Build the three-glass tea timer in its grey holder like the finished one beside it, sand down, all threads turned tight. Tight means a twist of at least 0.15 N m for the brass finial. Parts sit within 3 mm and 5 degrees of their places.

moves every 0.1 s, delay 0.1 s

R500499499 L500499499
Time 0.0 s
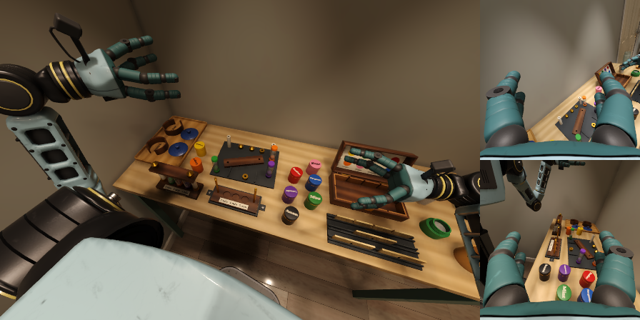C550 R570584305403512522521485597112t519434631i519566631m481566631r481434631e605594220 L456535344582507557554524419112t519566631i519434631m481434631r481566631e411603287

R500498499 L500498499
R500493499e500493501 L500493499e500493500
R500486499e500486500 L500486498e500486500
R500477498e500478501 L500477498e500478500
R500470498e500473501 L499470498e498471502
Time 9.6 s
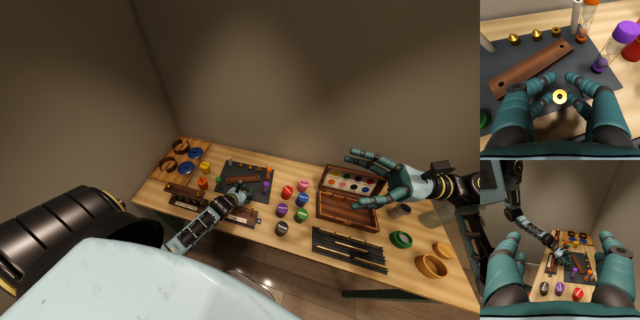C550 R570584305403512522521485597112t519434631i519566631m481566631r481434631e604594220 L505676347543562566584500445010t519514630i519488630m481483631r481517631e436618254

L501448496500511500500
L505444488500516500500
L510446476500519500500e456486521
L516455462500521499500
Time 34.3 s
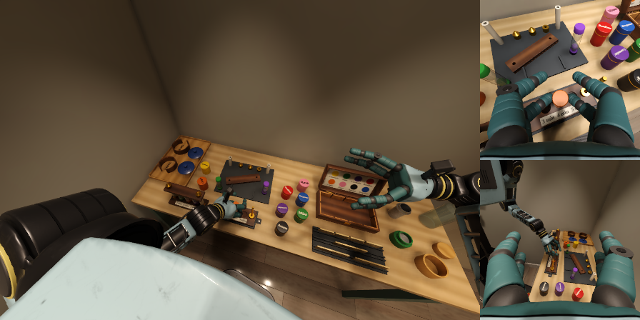C550 R570584305403512522521485597112t519434631i519566631m481566631r481434631e604594220 L496658325548566558579498438035t519526631i519474631m481482628r481519628e415607242

L507474509m500504500r500496500
L515478520501503500500m500502500r500497501e503511529
L524484533502506499500m500501501r500498501
L532492543502507499500m500500501r500499501
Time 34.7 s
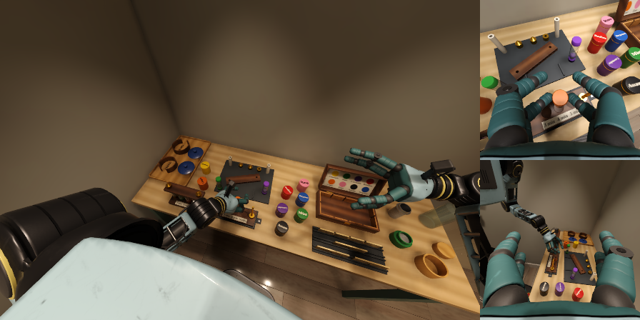C550 R570584305403512522521485597112t519434631i519566631m481566631r481434631e605594221 L499651329549566557577498437035t519526631i519474631m481481629r481519629e415608245

L537498551502508499500m500499501r500500501
L539502554502508499500m500498501r500501501
L540504556502508499500m500498501r500502501
L541505556502507499500m500496501r500504501
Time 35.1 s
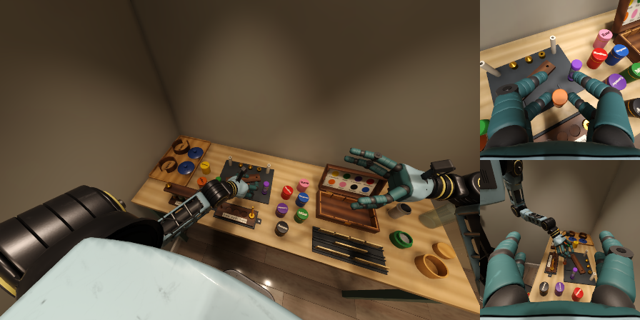C550 R570584305403512522521485597112t519434631i519566631m481566631r481434631e604594220 L510651344554565554572499431035t519526631i519474631m481479630r481520630e421614261

L541505556502507499500m500496500r500505500e536501561
L541505555502507499500m500496500r500504500
L540505555502507499500r500503500
L537505552502507498500
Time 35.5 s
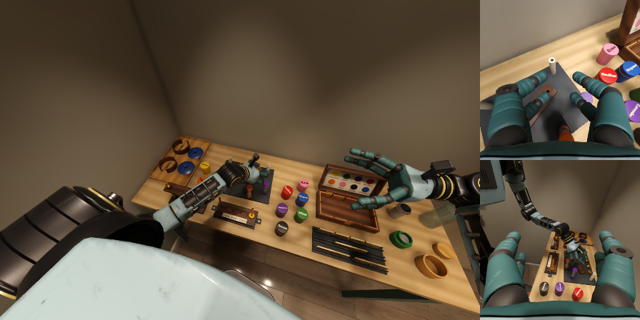C550 R570584305403512522521485597112t519434631i519566631m481566631r481434631e604594220 L523653361558563551567499425035t519526631i519474631m481475631r481525631e432616280

L534504547502506498500
L529503540502505499500
L523502532501504499500
L516502523
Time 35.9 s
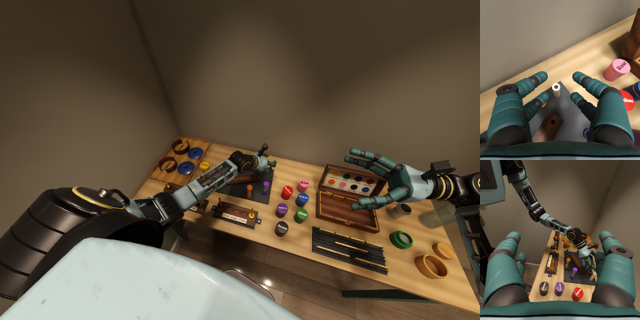C550 R569584305403512522521485597112t519434631i519566631m481566631r481434631e604594220 L534654375562561549562500421035t519526631i519474631m481475631r481525631e443612294

L509501513
hold
hold
hold
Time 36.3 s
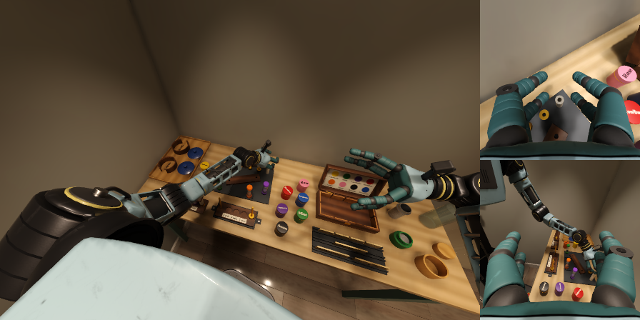C550 R569584305403512522521485597112t519434631i519566631m481566631r481434631e604594220 L537655380563561548560500420035t519526631i519474631m481475631r481525631e448609299

hold
hold
hold
hold
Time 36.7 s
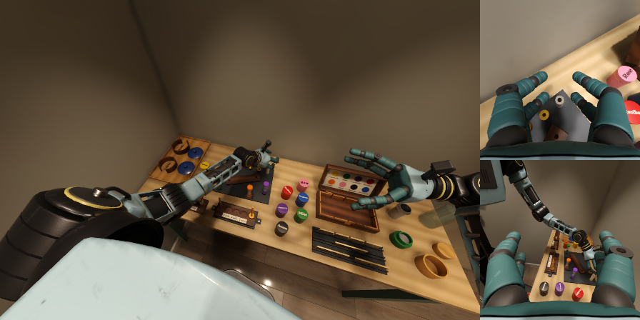C550 R569584305403512522521485597112t519434631i519566631m481566631r481434631e604594220 L537655380563561548560500420035t519526631i519474631m481475631r481525631e449609299

hold
L499507499i500501500r500499500
L500514499t500496499i500507499m500507499r500493499
L500521499t500497500i500503500m500503500r500497500
L500522500t500495499i500508498m500508498r500492498
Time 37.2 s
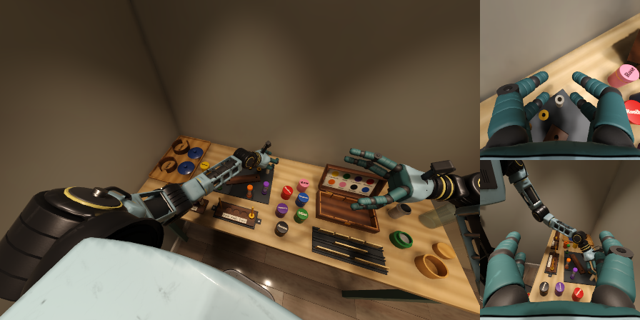C550 R569584305403512522521485597112t519434631i519566631m481566631r481434631e604594220 L537657380563561548560500420031t519524630i519477631m481477631r481523631e449609300

L499521499t500499501i500500501m500500501r500501501
L499517499t500496499i500507498m500507498r500493498
L499511499t500501501i500497501m500497501r500503501
hold
